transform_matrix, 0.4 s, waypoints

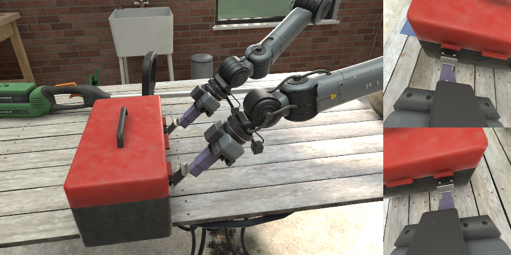R 651 -19 859, 71 0 -71, 0 -100 0, 0. L 650 206 860, 71 0 -71, 0 -100 0, 0. Camera 717 714 1280, -10 -85 -51, -99 13 -2
right matrix: 0.709 0.003 0.705 0.651 0.004 -1.000 0.001 -0.019 0.705 0.002 -0.709 0.859; gripper: 0.000
left matrix: 0.708 0.003 0.706 0.650 0.002 -1.000 0.002 0.206 0.706 0.000 -0.708 0.860; gripper: 0.000

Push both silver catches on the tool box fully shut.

right matrix: 0.707 0.003 0.707 0.671 0.004 -1.000 0.000 -0.019 0.707 0.003 -0.707 0.875
left matrix: 0.707 0.003 0.707 0.671 0.002 -1.000 0.002 0.206 0.707 0.000 -0.707 0.876; gripper: 0.001
